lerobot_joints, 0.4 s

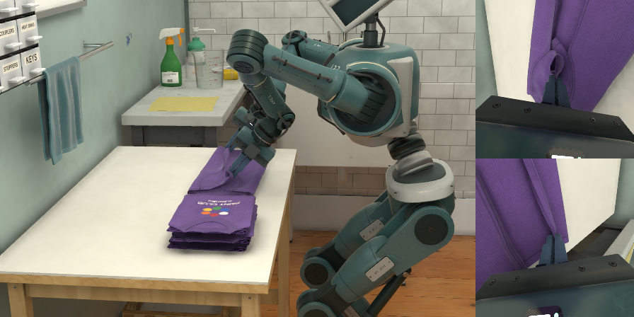R joints 103 52 -124 135 -145 69 10, 442 -193 784, 65 -1 -76, 76 0 65, 3. L joints 119 18 -133 137 -134 69 41, 394 92 793, 63 -1 -77, -77 1 -64, 2. Torso joints 250. Base. Camera 114 1966 1406, 13 -95 -29, -99 -13 -2
{"right_j1.pos": 103.0, "right_j2.pos": 51.9, "right_j3.pos": -124.1, "right_j4.pos": 134.6, "right_j5.pos": -145.3, "right_j6.pos": 68.8, "right_j7.pos": 10.0, "right_grip.pos": 3, "left_j1.pos": 118.5, "left_j2.pos": 17.7, "left_j3.pos": -133.0, "left_j4.pos": 137.0, "left_j5.pos": -134.0, "left_j6.pos": 68.8, "left_j7.pos": 41.3, "left_grip.pos": 2, "t1.pos": 249.7, "forward.pos": 0.0, "left.pos": 0.0, "turn_left.pos": 0.0}

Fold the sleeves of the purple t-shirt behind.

{"right_j1.pos": 103.2, "right_j2.pos": 51.9, "right_j3.pos": -124.1, "right_j4.pos": 134.7, "right_j5.pos": -145.1, "right_j6.pos": 68.8, "right_j7.pos": 9.9, "right_grip.pos": 13, "left_j1.pos": 118.7, "left_j2.pos": 17.8, "left_j3.pos": -132.9, "left_j4.pos": 137.1, "left_j5.pos": -133.7, "left_j6.pos": 68.7, "left_j7.pos": 41.1, "left_grip.pos": 13, "t1.pos": 249.6, "forward.pos": -0.2, "left.pos": 0.0, "turn_left.pos": 0.0}
